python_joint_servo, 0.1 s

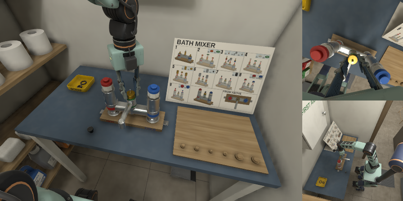R joints -28 20 -43 114 17 53 119, 446 -67 161, 0 0 -100, 60 -80 0, 33. Torso joints 320. Base. Camera 62 -217 528, 69 12 -71, 19 -98 2
arm.servo_j([-0.484, 0.344, -0.758, 1.982, 0.298, 0.928, 2.076])
arm.gripper.move(0.033)
torso.move(0.320)
base.move(0.000, 0.000, 0.000)

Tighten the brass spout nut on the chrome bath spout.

arm.servo_j([-0.475, 0.341, -0.748, 1.982, 0.293, 0.927, 2.036])
arm.gripper.move(0.000)
